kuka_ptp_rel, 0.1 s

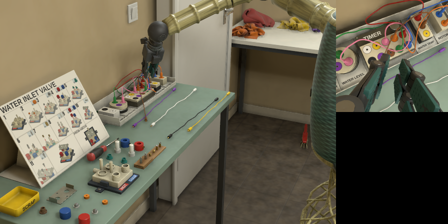R joints 109 31 55 83 81 66 96, 949 -252 172, 36 -27 -89, -66 -75 -4, 20. Torso joints 688. Base. Camera -23 1583 906, 39 -82 -41, -90 -43 0

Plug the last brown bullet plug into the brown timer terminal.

PTP_REL {A1 -2.14, A2 -1.30, A3 1.31, A4 -2.31, A5 4.11, A6 0.95, A7 1.47}
